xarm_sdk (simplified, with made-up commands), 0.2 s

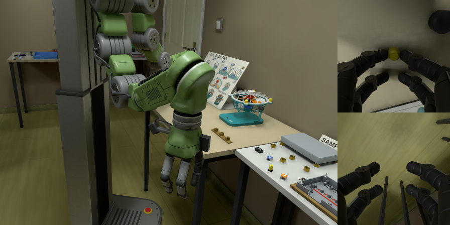R 352 -518 155, 0 0 -100, 34 94 0, 35, tips 19 -26 146, 18 25 147, -18 25 147, -18 -25 146. L 282 622 17, 7 1 -100, -11 99 0, 14, tips 18 15 147, 18 -15 147, -18 -14 147, -18 14 147. Base. Camera 373 -1008 516, -11 93 -36, 99 14 5
right.set_servo_cartesian([352.2, -518.4, 154.9, 179.8, 0.2, 159.9])
right.set_gripper_position(237)
right.move_thumb(18.9, -25.7, 146.1)
right.move_index(18.4, 25.4, 146.7)
right.move_middle(-18.4, 25.2, 146.5)
right.move_ring(-18.4, -24.9, 146.3)
left.set_servo_cartesian([282.3, 621.6, 16.9, 179.7, 3.9, -173.9])
left.set_gripper_position(91)
left.move_thumb(18.4, 14.5, 146.7)
left.move_index(18.4, -15.0, 146.9)
left.move_middle(-18.4, -14.1, 146.7)
left.move_ring(-18.4, 14.4, 146.7)
base.move(0.0, 0.0, 0.0)

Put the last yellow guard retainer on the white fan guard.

right.set_servo_cartesian([352.1, -518.4, 154.9, 179.7, 0.2, 159.9])
right.move_thumb(18.9, -25.9, 146.1)
right.move_index(18.4, 25.8, 146.8)
right.move_middle(-18.4, 25.5, 146.6)
right.move_ring(-18.4, -25.2, 146.4)
left.set_gripper_position(63)
left.move_thumb(18.4, 14.5, 145.7)
left.move_index(18.4, -14.0, 146.9)
left.move_middle(-18.4, -9.1, 146.7)
left.move_ring(-18.4, 9.4, 146.7)
base.move(0.2, 0.0, 0.0)
